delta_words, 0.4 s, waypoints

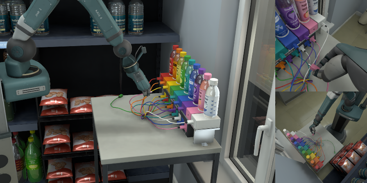R 45 585 1368, 18 79 58, 45 46 -76, 1, tips 18 35 124, 16 57 125, 7 45 63. Base. Camera 752, 1 39 92, 100 -1 0

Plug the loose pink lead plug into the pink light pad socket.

R right 60 down 23 near 80 tipaway 2 cw 14 tipleft 3 close 1t500519493i503481492m500500500 B500500500
